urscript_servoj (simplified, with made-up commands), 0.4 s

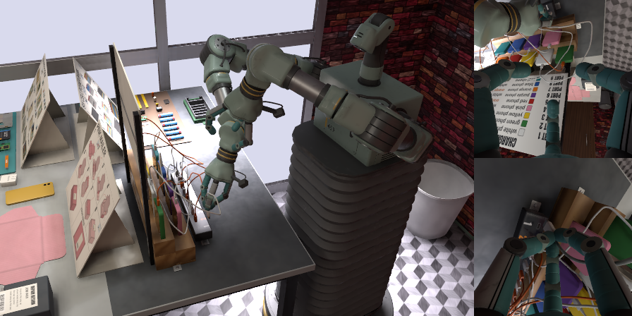R joints 112 19 -124 111 85 -59 130, 545 -43 140, 44 15 -89, 88 -25 39, 0, tips 0 -5 146, 9 4 148, -9 4 148. L joints 125 24 -93 80 -93 101 121, 539 52 444, 22 -31 -93, -2 95 -32, 62, tips 0 39 141, 34 -19 141, -34 -19 141. Torso joints 370. Base. Camera 1034 944 1116, -41 -70 -59, -87 49 3
right: servoj([1.9575, 0.3276, -2.1724, 1.9318, 1.4921, -1.0252, 2.2676])
right: rq_move(255)
right: set_thumb([0.000, -0.005, 0.146])
right: set_index([0.009, 0.004, 0.148])
right: set_middle([-0.009, 0.004, 0.148])
left: servoj([2.1822, 0.4190, -1.6178, 1.3906, -1.6313, 1.7705, 2.1129])
left: rq_move(144)
left: set_thumb([0.000, 0.039, 0.141])
left: set_index([0.034, -0.019, 0.141])
left: set_middle([-0.034, -0.019, 0.141])
set_torso([0.370])
set_base([0.000, 0.000, 0.0000])

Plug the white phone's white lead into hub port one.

right: servoj([1.8790, 0.2269, -2.2210, 1.7624, 1.6174, -1.1643, 2.1369])
right: set_thumb([0.000, 0.002, 0.142])
right: set_index([-0.004, -0.002, 0.141])
right: set_middle([0.004, -0.003, 0.141])
left: servoj([2.2225, 0.4174, -1.6352, 1.3755, -1.6426, 1.8023, 2.0385])
set_torso([0.371])
set_base([0.000, 0.000, 0.0002])
